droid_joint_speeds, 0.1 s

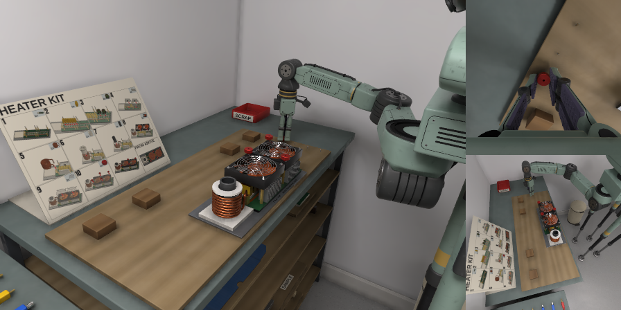R joints 77 96 -82 74 94 -99 -34, 696 -386 44, 0 0 -100, -53 85 0, 22. Torso joints 618. Base. Camera 183 724 514, 50 -75 -42, -82 -57 4

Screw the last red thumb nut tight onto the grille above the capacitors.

[0.06, 0.13, 0.13, 0.16, 0.14, -0.15, -0.38, 0.89, 0.012, 0.000, 0.000, 0.00]
